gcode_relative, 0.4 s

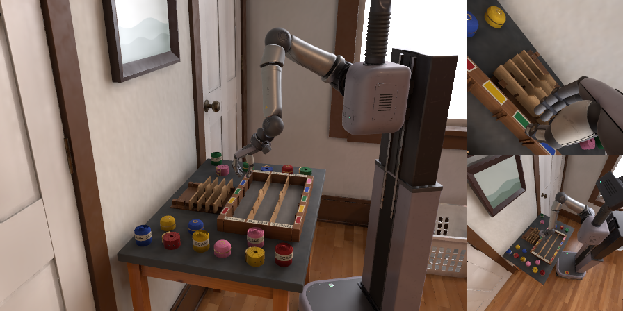R 459 -52 123, 0 0 -100, 91 -41 0, 14, tips 13 26 105, 17 52 105, 3 52 105, -11 54 103. Base. Camera 659 1192 679, -12 -92 -36, -99 14 -2

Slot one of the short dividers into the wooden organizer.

G91 G1 X86.9 Y-44.9 Z-17.8
